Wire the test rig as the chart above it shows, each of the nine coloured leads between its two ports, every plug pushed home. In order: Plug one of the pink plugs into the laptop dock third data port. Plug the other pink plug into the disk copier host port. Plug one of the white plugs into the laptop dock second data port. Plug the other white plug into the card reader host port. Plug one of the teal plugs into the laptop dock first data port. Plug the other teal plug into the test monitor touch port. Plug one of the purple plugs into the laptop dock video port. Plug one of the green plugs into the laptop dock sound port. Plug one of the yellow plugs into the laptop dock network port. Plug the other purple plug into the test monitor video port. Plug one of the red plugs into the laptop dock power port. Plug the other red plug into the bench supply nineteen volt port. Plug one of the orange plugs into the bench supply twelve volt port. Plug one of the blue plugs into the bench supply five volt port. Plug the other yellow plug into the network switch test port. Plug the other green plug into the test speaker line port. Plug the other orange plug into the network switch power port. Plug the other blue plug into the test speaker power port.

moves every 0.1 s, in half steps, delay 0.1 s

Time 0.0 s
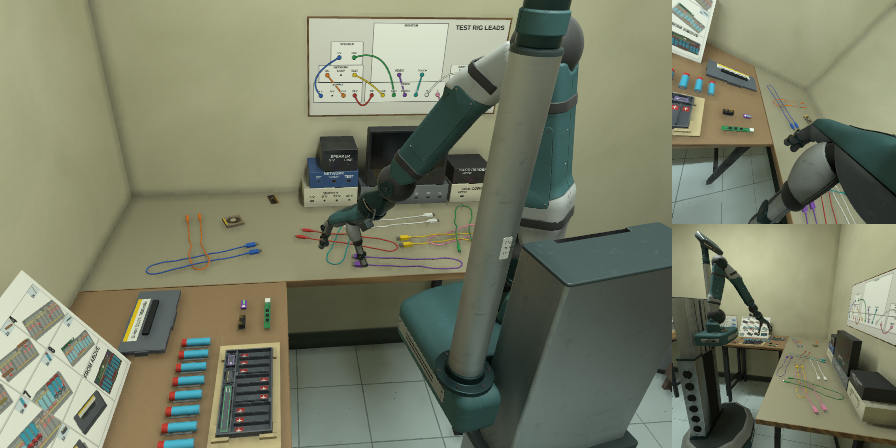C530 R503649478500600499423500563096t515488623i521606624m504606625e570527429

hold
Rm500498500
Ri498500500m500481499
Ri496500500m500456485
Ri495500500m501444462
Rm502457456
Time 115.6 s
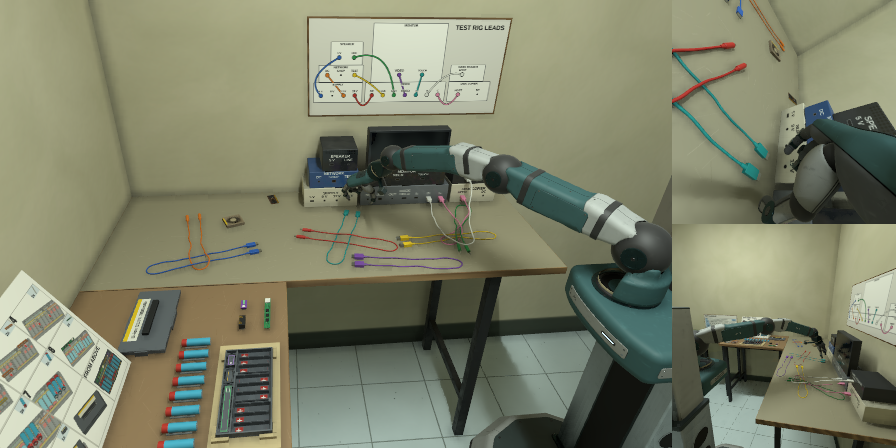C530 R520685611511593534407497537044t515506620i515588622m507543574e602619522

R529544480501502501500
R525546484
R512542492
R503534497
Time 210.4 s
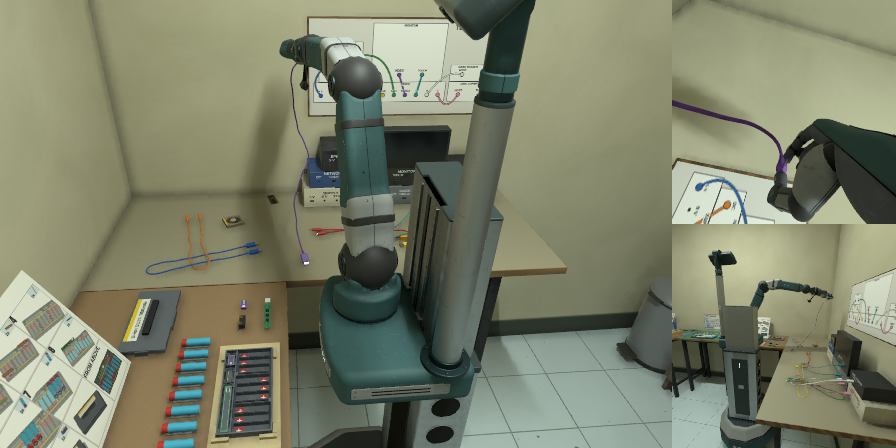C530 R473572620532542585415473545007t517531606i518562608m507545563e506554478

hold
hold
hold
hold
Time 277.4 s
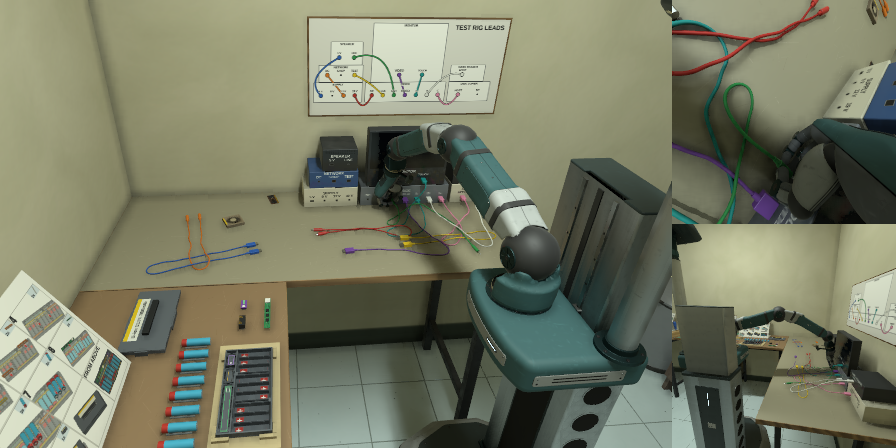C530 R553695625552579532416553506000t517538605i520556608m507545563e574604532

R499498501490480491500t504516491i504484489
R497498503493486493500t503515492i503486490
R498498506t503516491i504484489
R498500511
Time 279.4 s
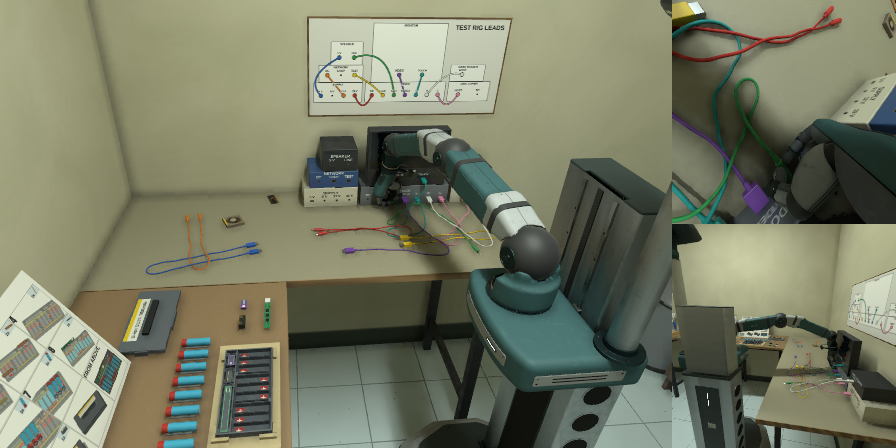C530 R552695628552578534419558491003t519534606i518559609m507545563e573613535

Rt498497500i499504499m500498507
R497496497t499500501m499500506
R488484492i500499500m499500505
R483468483501500501500t499495500i499505500
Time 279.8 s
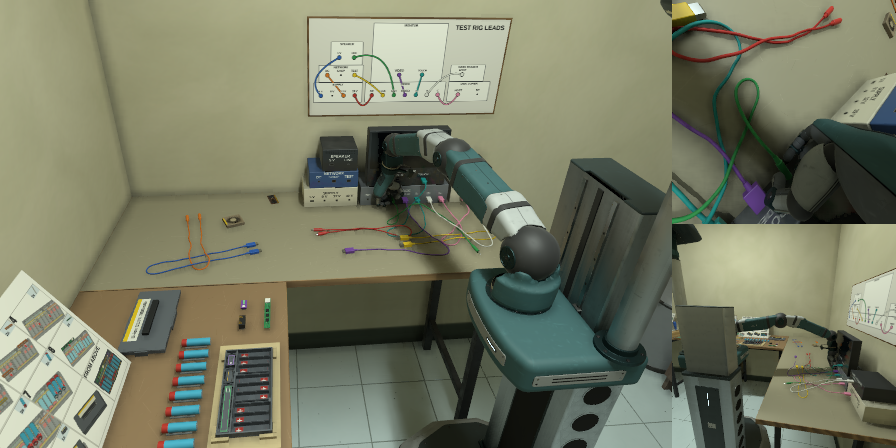C530 R552695628552578534419558491011t518529606i517565608m507543570e573613535

R491458465509514508500t499494501m500500502
R507452447518532516500t499495500
R520450432524546524500
R525450423524552530500
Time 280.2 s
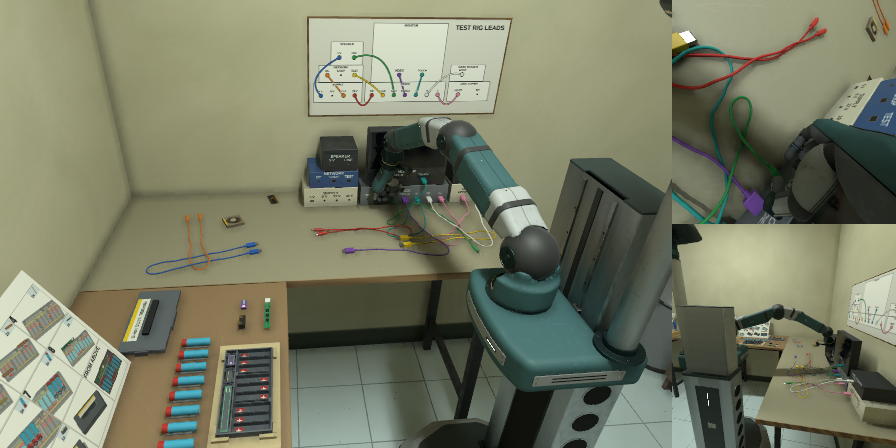C530 R550687622551579533416554503018t517524607i517570608m506543574e574596529

R528452420523554534500
R529454422524552537500
R531456423522550538500
R529456425521548540500
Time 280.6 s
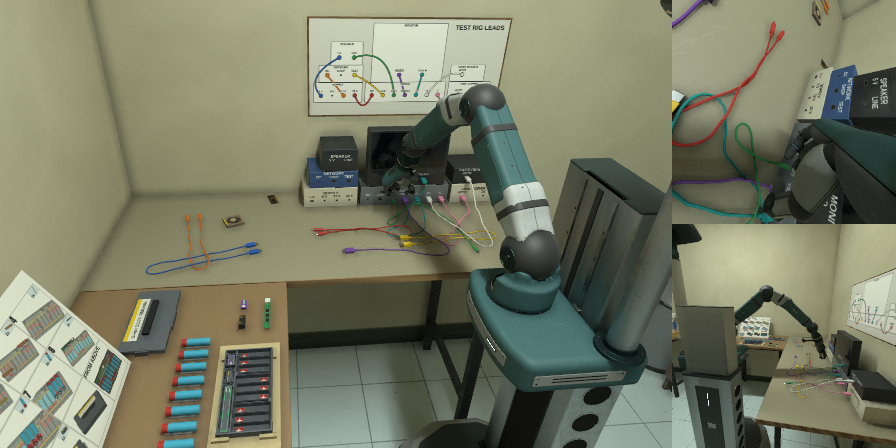C530 R556677606544584531415529543018t517524607i517570608m506544574e580572512

R526462435518542537500
R521472449513532530500
R514484472508518518500
R506494490
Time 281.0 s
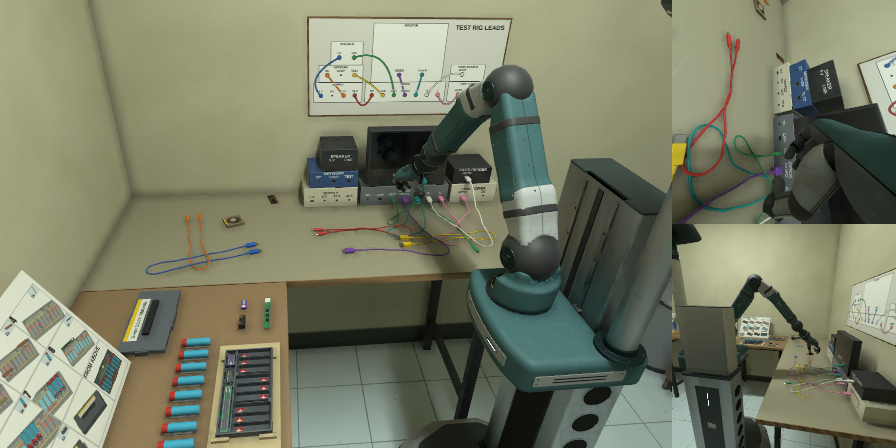C530 R560670592530590531428500569018t517524607i517570608m506544574e586560498

hold
hold
R498506493490482481500t499495500i499504500
R495512482481462462500t498488507i498515510
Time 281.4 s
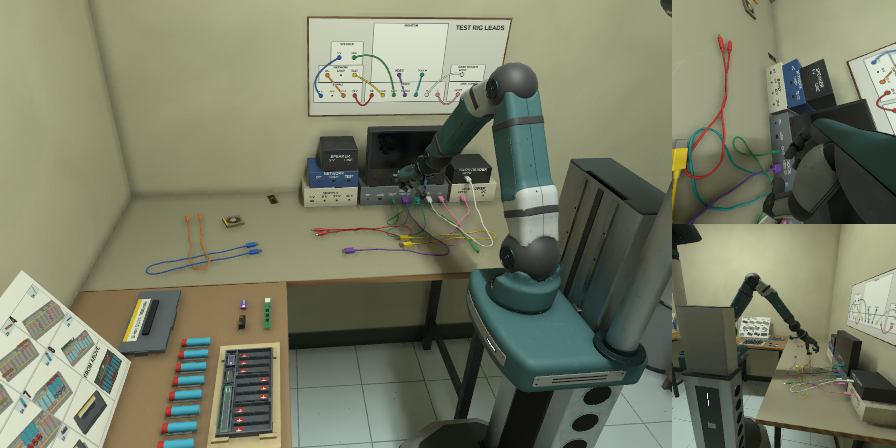C530 R561669591528590532430497571018t517524607i517570608m506544574e587559496

R491518474471440448500t498484513i499514513
R494520468465426443500t499487512
R494522465462416443500t498493508i500505505
R494520465460410449500t500498502
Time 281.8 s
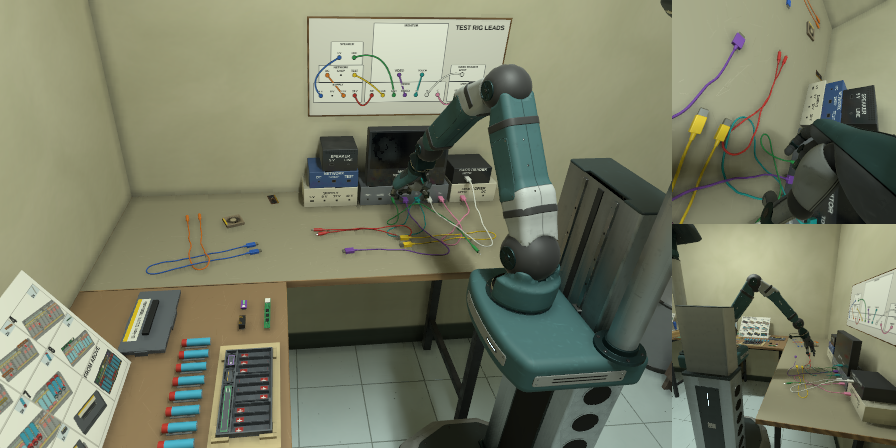C530 R561672586546584531413533537041t515509618i515585620m506544574e584560498

R495522463456408456500t499499501
R495522463452406463500t501500500
R495522463449406471500
R495522463448406478500
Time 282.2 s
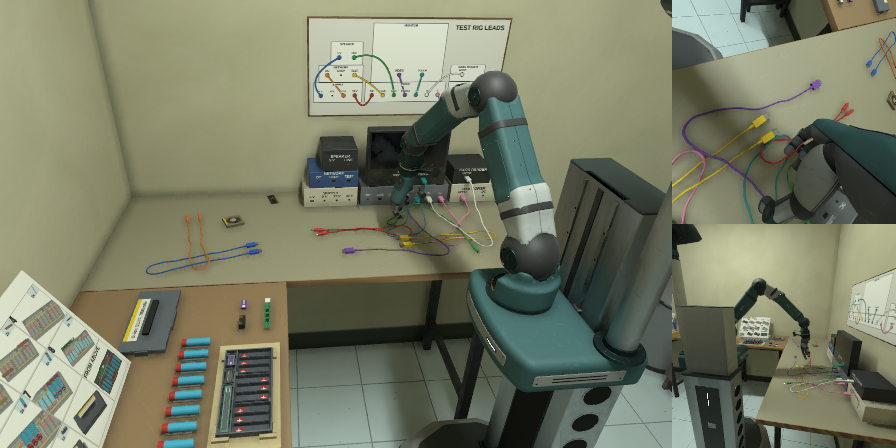C530 R560676579549578539428561468044t514506621i515588622m506544574e579565504

R496522462444406488500
R498524463440408495500
R498524463435410501500
R496522465433416510500
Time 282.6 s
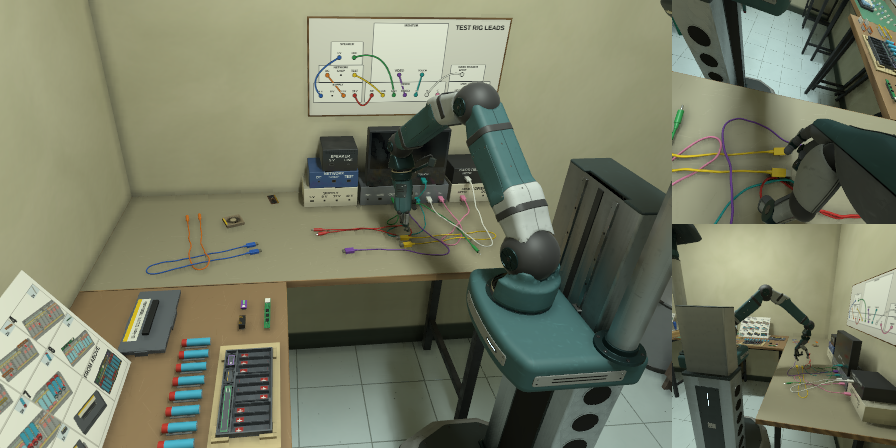C530 R558681571532588534476542413044t515507621i515588622m506544574e574574512

R497518468440430514500
R497516473450446514500
R499510483469470510500
hold
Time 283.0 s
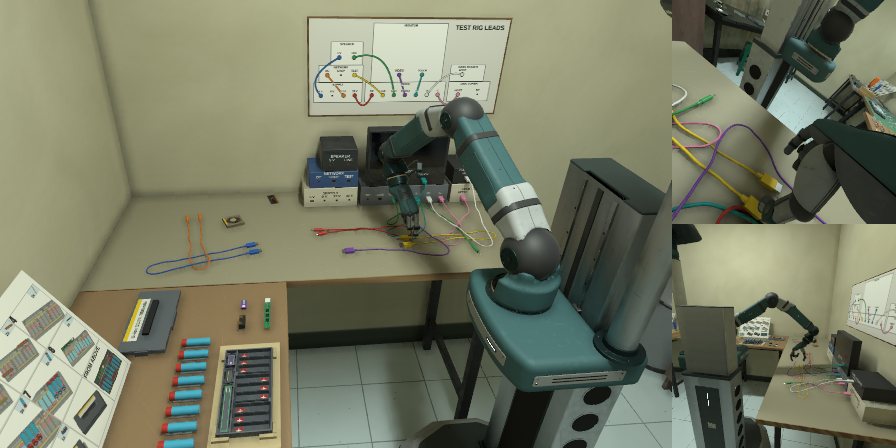C530 R557685564512599505523502403044t515507621i515588622m506544574e570584520

hold
hold
R507520483503500500500
R515540465504500501500
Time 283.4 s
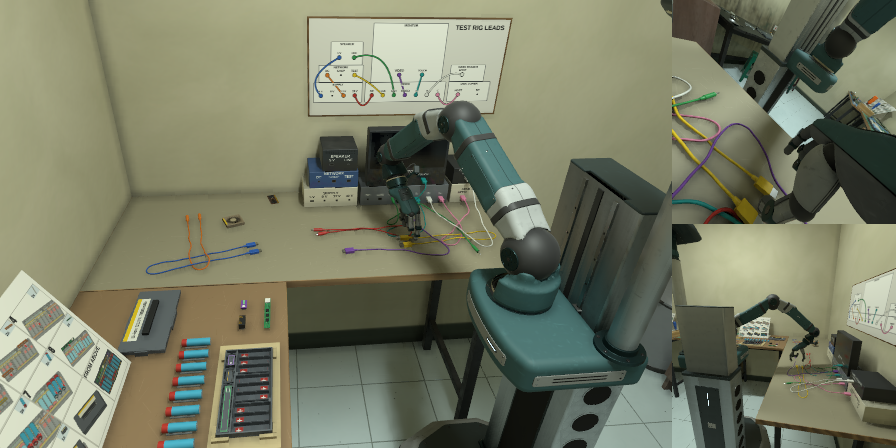C530 R557685563511599501528498404044t515507621i515588622m506544574e570585521

R514548467
R509544481
R504536496
R500524506
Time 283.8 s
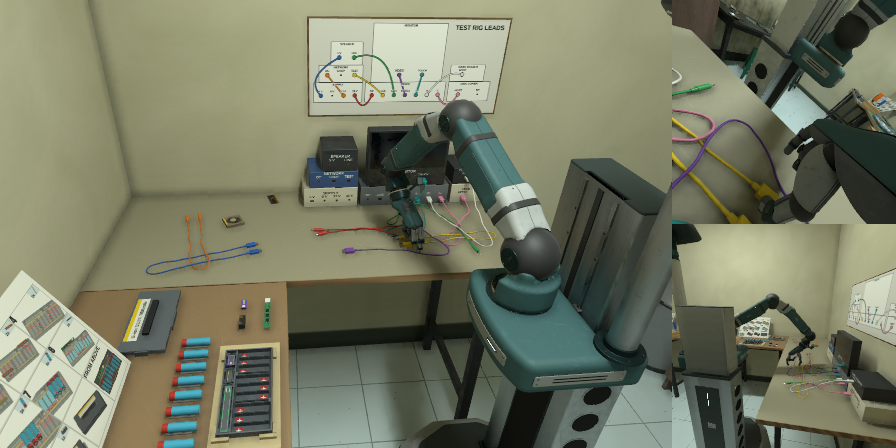C530 R559694557510599503528500404044t515507621i515588622m506544574e570585520

R495510517503502500500t497500500
R492502530t500499500
R490498539500502500500t498500500
R488494540
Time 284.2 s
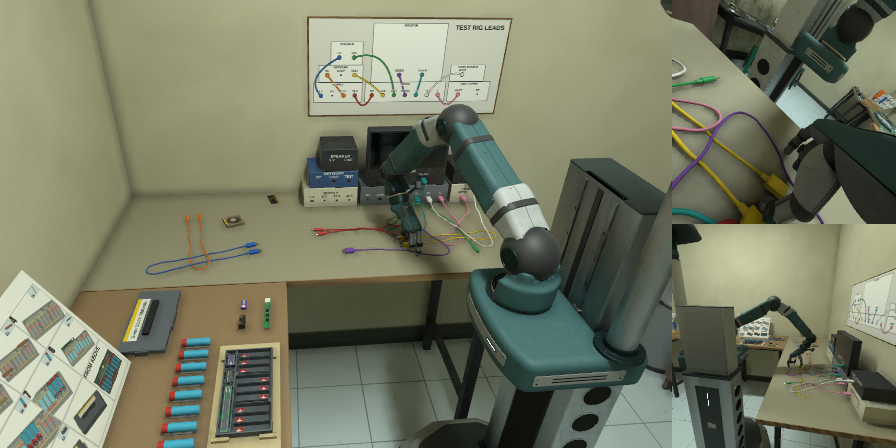C530 R558697560510599503527500404044t514507621i515588622m506544574e569588522

R494476522
R497458500t501501498i500496494
R489462485500496500500t503509490i501488486
R476480482499492499500t503511486i501489487
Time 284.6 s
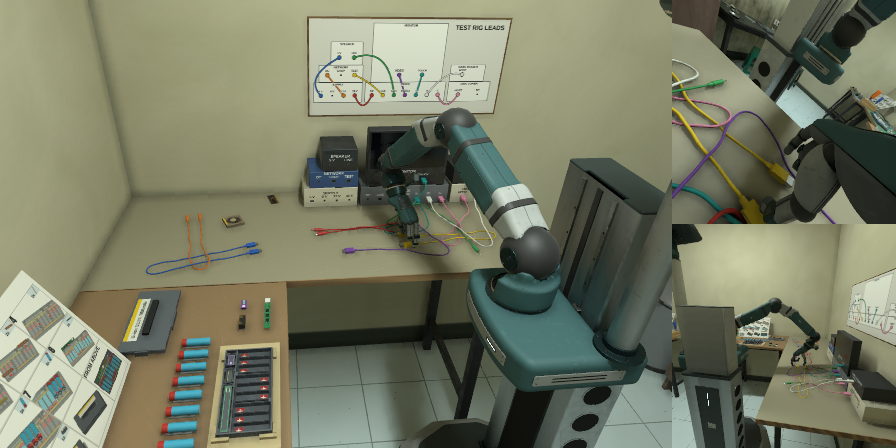C530 R557692565510599503526500404043t513507620i515586621m506544574e569590523

R466494484496490499500t502510489i501490492
R469496486496492499500t501508494i501491498
R481496491t501508498i501494499
R496498496500498500500t501509499i501495500
